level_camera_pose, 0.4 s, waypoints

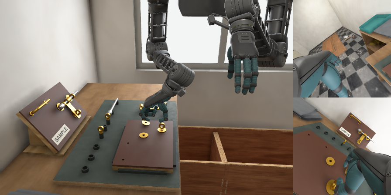R 21 467 805, 1 100 1, -100 1 10, 22, tips 18 20 110, 17 71 108, 6 43 74, -10 40 66. L 248 229 616, 0 100 0, 10 0 99, 96, tips 15 12 123, 21 -106 124, 4 -106 125, -13 -107 122. Camera 547, -1 41 91, 100 2 0
R505617451501600501400501510022t500500500i500500500m500500500r500500500 L562557404500600500510500599096t500500500i500500500m500500500r500500500

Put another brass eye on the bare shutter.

R465613449500600501400500510020t499502497
